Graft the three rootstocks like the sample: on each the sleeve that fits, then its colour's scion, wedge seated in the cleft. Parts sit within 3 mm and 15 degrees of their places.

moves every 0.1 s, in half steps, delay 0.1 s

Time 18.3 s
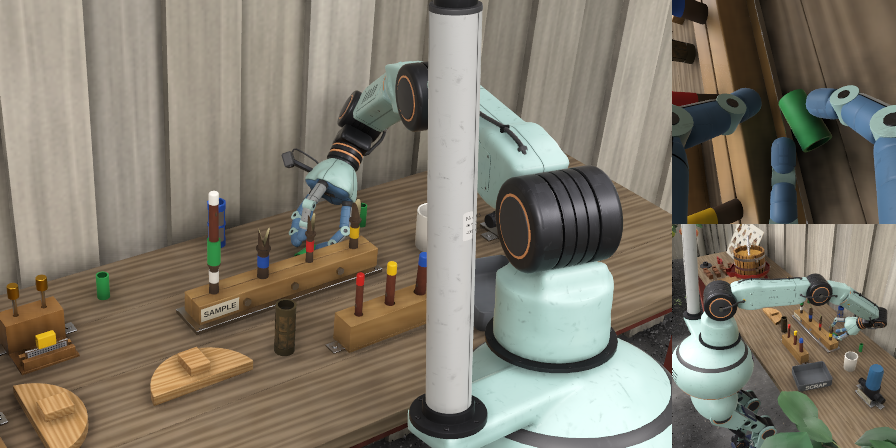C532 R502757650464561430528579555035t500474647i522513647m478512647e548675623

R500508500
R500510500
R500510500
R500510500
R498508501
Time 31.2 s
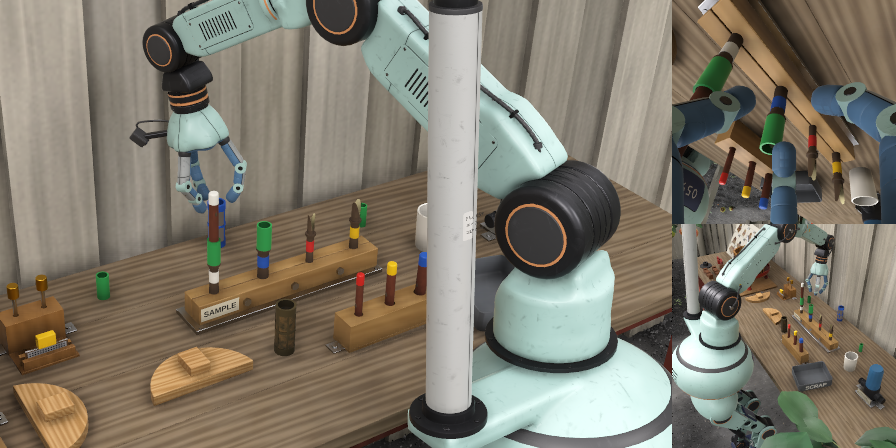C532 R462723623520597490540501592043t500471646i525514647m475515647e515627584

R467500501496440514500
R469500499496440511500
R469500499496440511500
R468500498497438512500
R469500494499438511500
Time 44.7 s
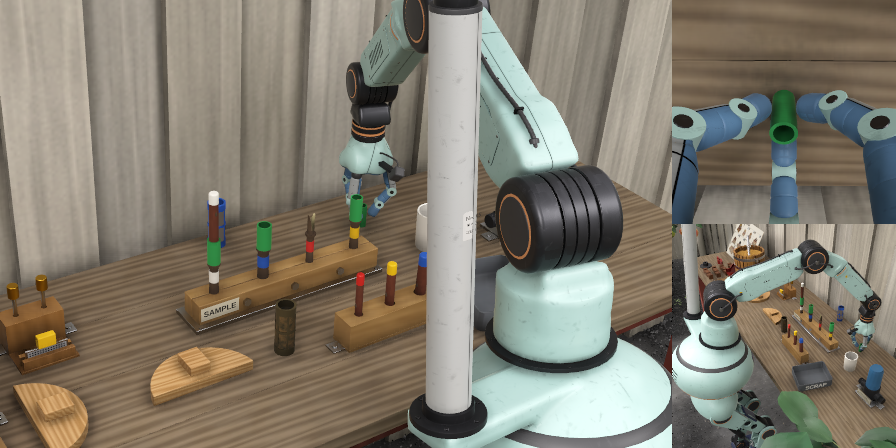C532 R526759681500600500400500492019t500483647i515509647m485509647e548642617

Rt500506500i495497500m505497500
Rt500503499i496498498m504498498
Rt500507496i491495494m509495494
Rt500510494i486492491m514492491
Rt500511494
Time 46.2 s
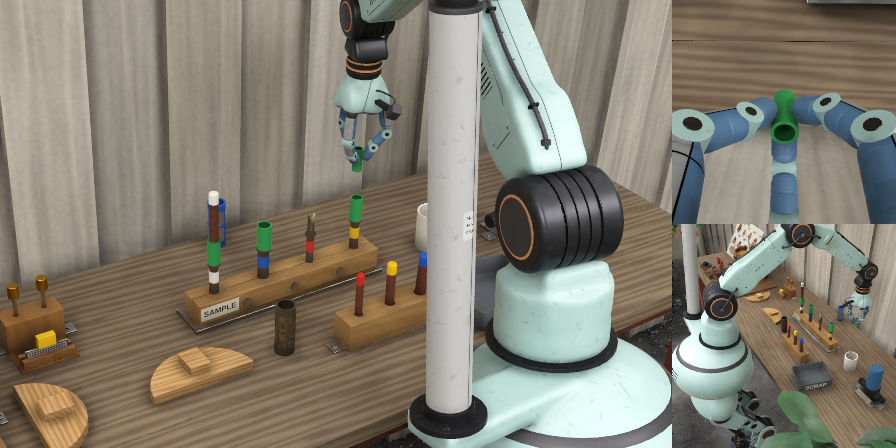C532 R520722667500600501400500491012t500486646i512507646m488507646e548612598

R452482398
R450494396
R451500401
R457504411
R468510434
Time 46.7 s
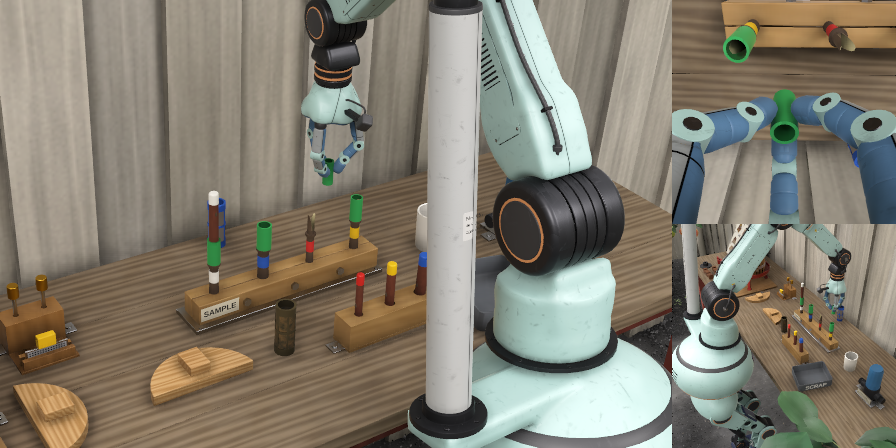C532 R507718640500600500400500492012t500486646i512507646m488507646e545601583

R479514458
R490514478
hold
R500502500
hold
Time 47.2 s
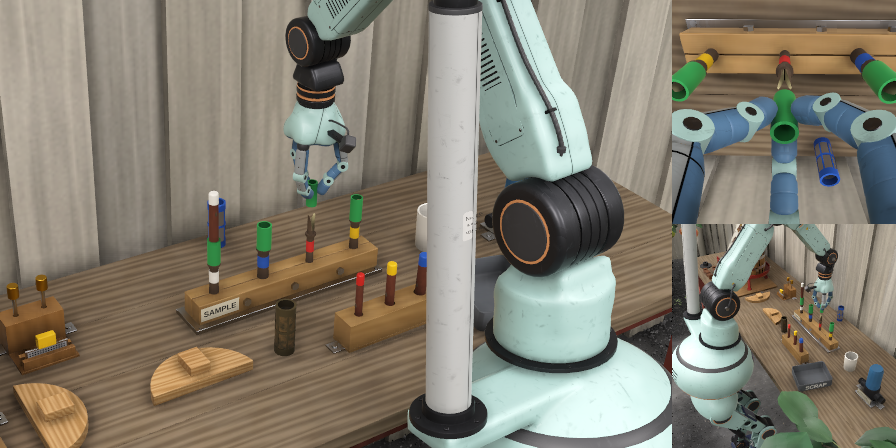C532 R503721631500600500400500492012t500486646i512507646m488507646e543601581

hold
R500502500
R500506500
R502510499
R502512499
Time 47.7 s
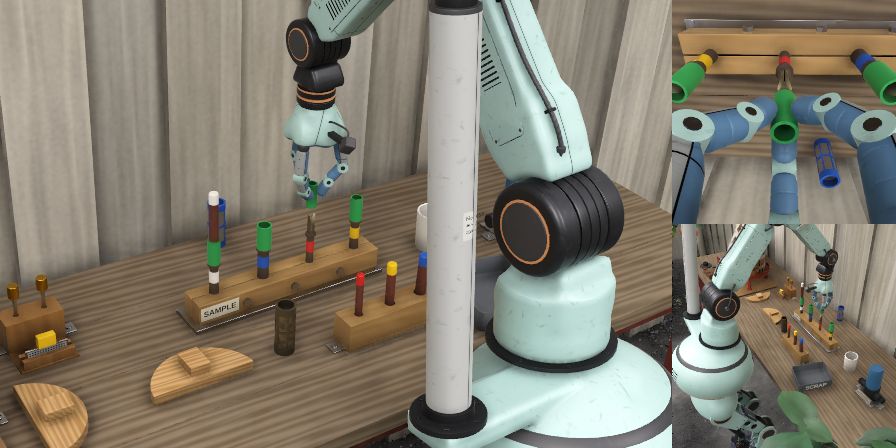C532 R503722631500600500400500492012t500486646i512507646m488507646e543601582

R502510499
R500510497
R500510497
R500512500
R500512500
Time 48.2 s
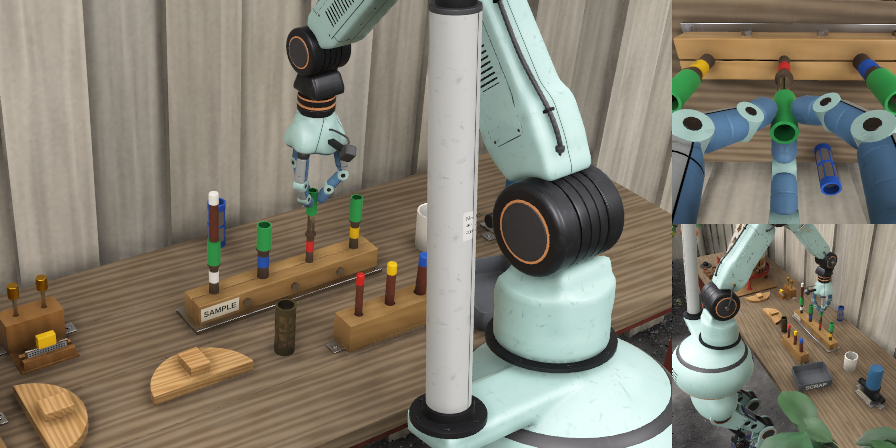C532 R504725631500600500400500492012t500486646i512507646m488507646e542603583

R500512500
R500510500
R500510500i486493492m512491493
R500512500
R500512500
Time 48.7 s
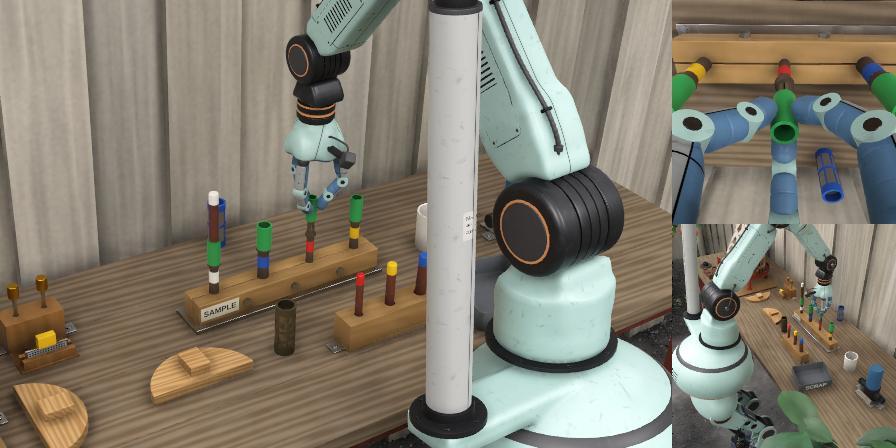C532 R504728631500600500400500492012t500486646i512507646m488507646e541604584

R500510500
R502510499
R502512499
R500512500
R498512501
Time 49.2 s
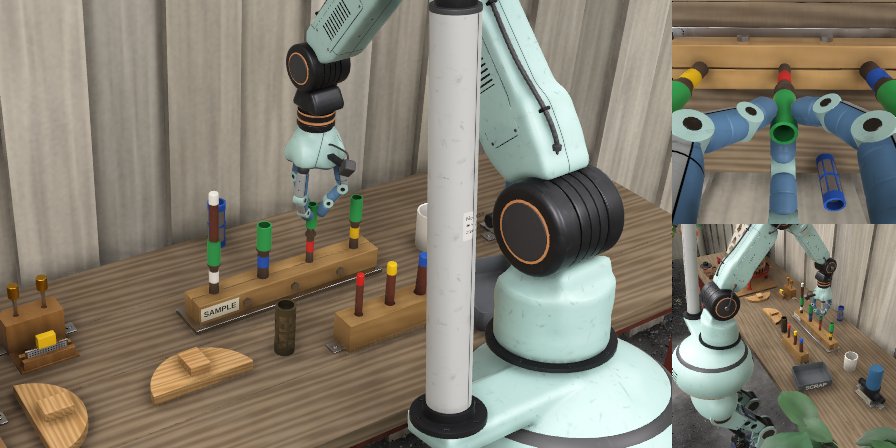C532 R504732631500600500400500492012t500486646i512507646m487507646e540605585

R500510500
R500510500
R500510500
R500510500
Ri487492492m513493492
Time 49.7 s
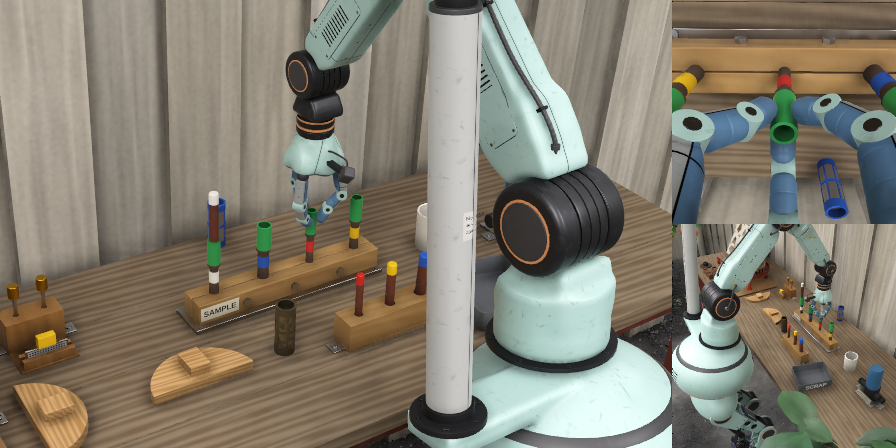C532 R504734631500600500400500492012t500486646i512507646m487507646e539607586

R500500500
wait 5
Rt500509496i489494494m511493494
Rt500504498i495497498m505497498
Rt500499500i501500500m499500500
Rt500497500i502501500m498501500
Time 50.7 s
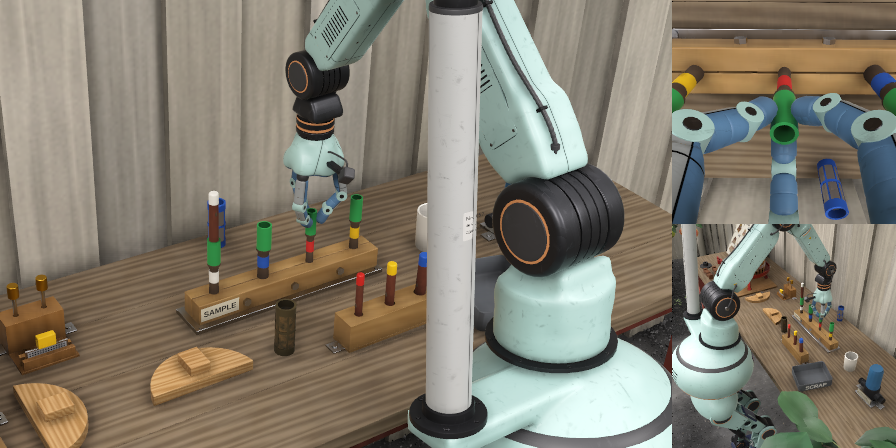C532 R504734631500600500400500492014t500485647i513507647m487507647e539607586

Rt500495500i504502500m496502500
hold
Rt500497500
Ri502501500
R500498500t500497500i503502500m497502500
R502482499t500492500i507505500m493505500
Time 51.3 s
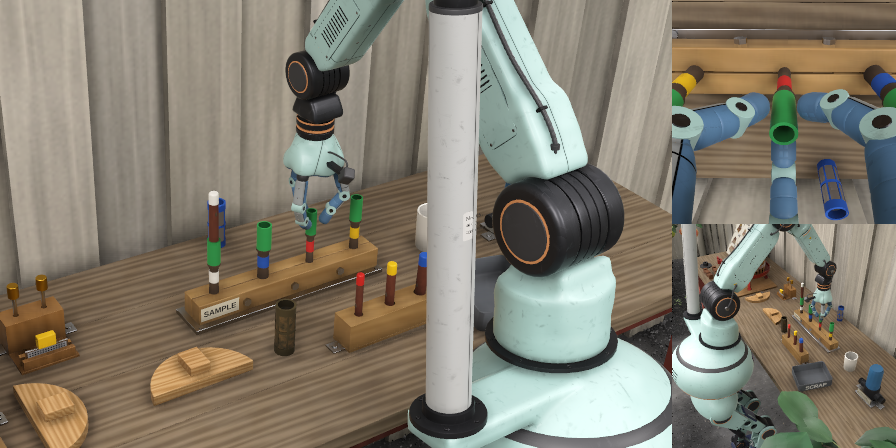C532 R504734631500600500400500492023t500480647i517510647m483509647e539607586

R503462498m493504500
R530458486i505503500
R563466473
R588478460
R601492453
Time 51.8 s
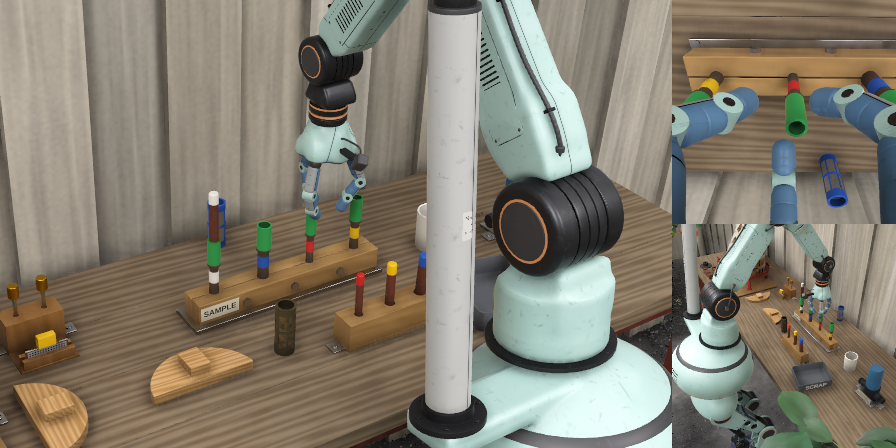C532 R513726627500600500400500492039t500472647i524514647m476514647e548598579

R607498451
R605500452
R599504454
R588508460
R566516470
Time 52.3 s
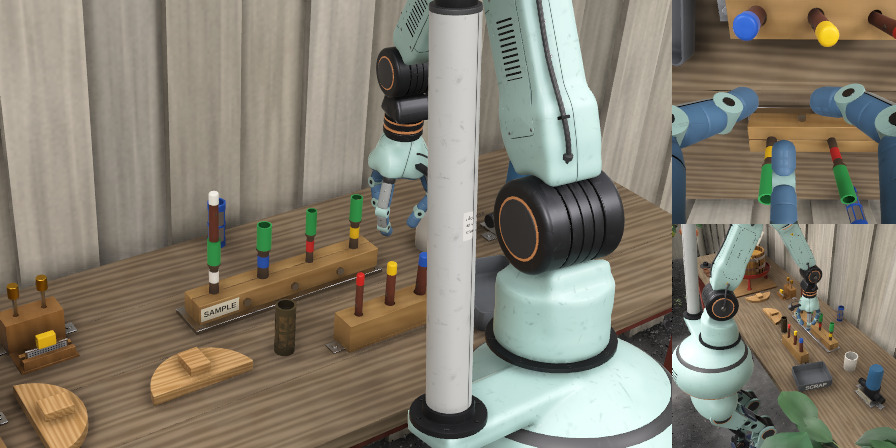C532 R541726614500600500400500492039t500472647i524514647m476514647e560590571

R537522483
R515518493
R506508498500500500500
hold
hold
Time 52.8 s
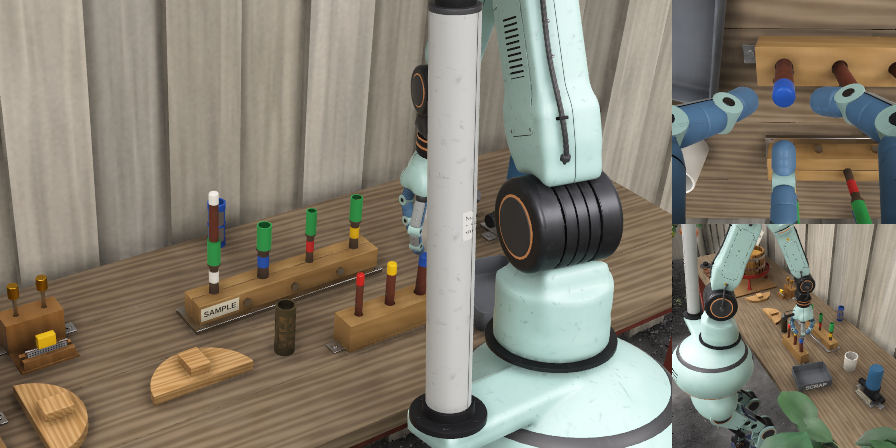C532 R549730610500600500400500492039t500472647i524514647m476514647e561590572

R499516498t500504500i497498500m503498500
R499534498t500503499i497498499m504498499
R500544500t500508497i490494496m510495496
R500544500t500504500i496498500m504498500
R500544500t500503500i496498499m504498499
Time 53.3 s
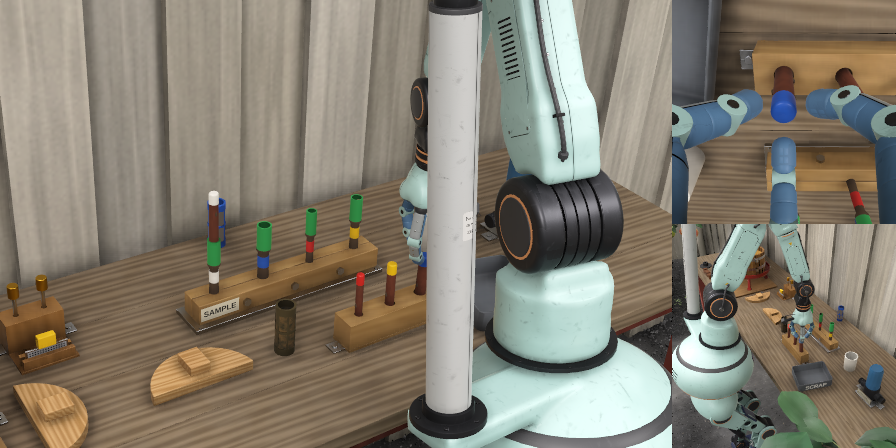C532 R549737610500600500400500492026t500478645i518511645m482510645e558595580

R500544500t500500502i501500502m499500502
R500538500t500503499i496497499m504497499
R500528500t500503500i499499501m501499501
R500516500t500504501i497499501m503499501
Ri498499501m502499501
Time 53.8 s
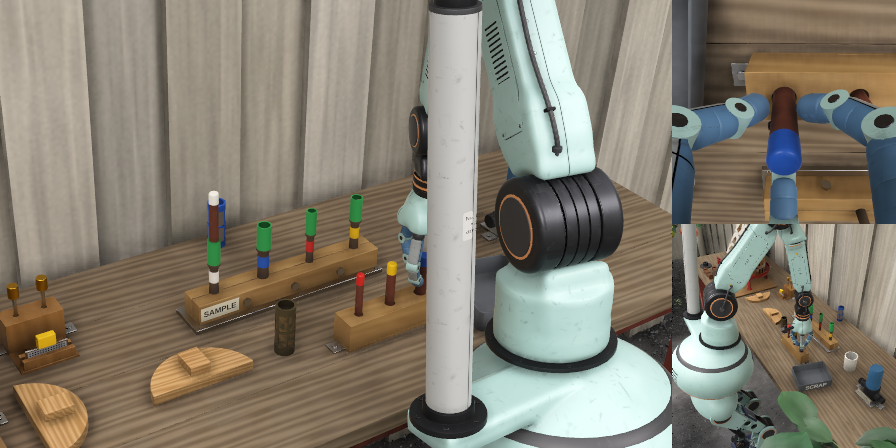C532 R549747610500600500400500492020t500482646i516509646m484509646e555601588

Rt500504501i497498501m503498501
Rt500505500i496498500m504498500
Rt500506500i496497500m505497500
Rt500504498i495497497m505497497
Rt500509495i488493493m512493493
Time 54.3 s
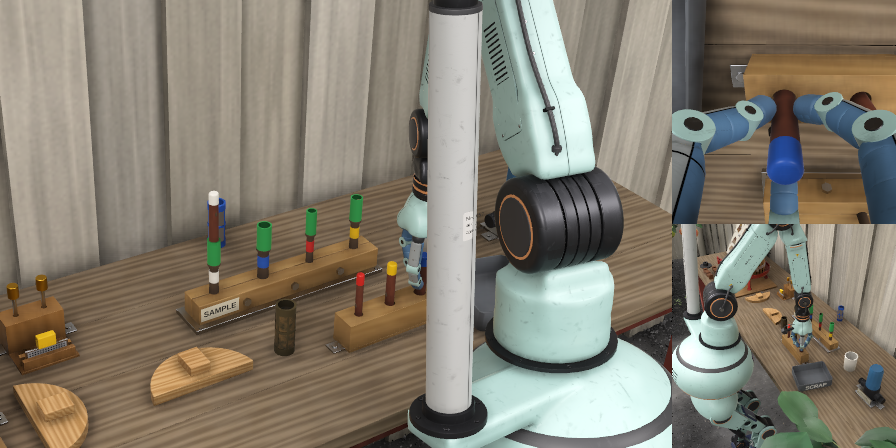C532 R549747610500600500400500492014t500486648i514508648m487508648e555601588

Rt500514491i481489487m518489487
Rt500515491m519489487
R500496500m518489488
R500478500m518490489
R500456500
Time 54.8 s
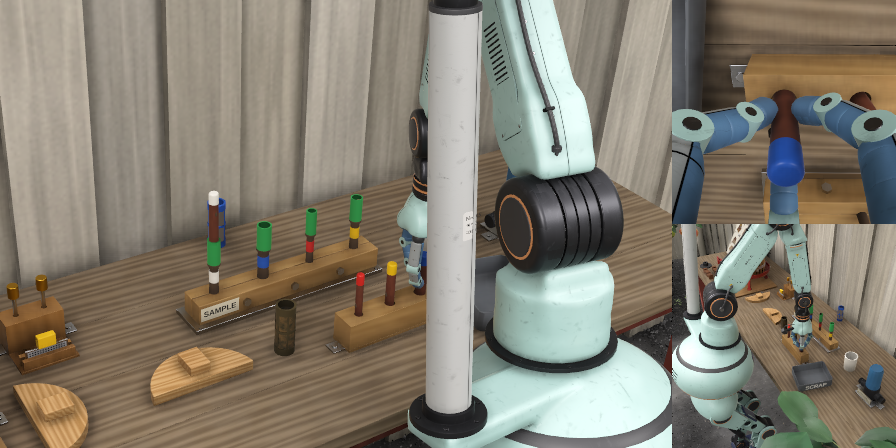C532 R549746610500600500400500492012t500487646i512507646m488507646e555600586

R502442499
R499434498500496500500
R493422501499482498500
R485410504499468498500
R464402506500456500500
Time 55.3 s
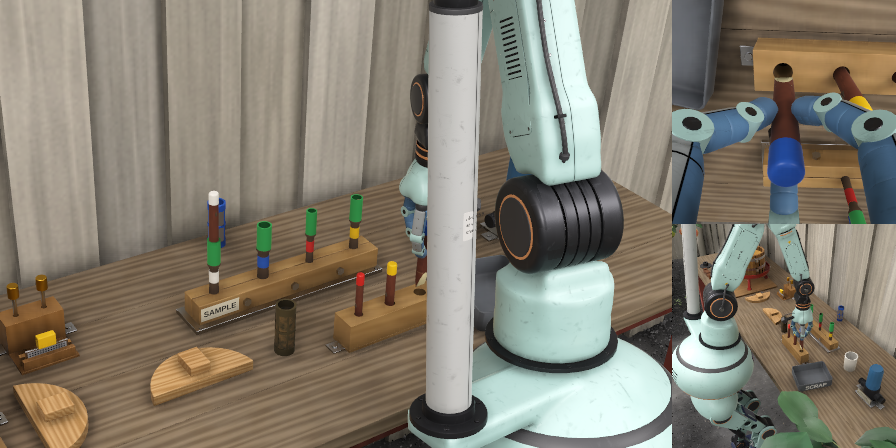C532 R548728610500600500402500483012t500487646i512507646m488507646e562588568

R438402509500452500500
R413422513499450498500
R394446515498450501500
R381470518498450501500
R377488516498452501500
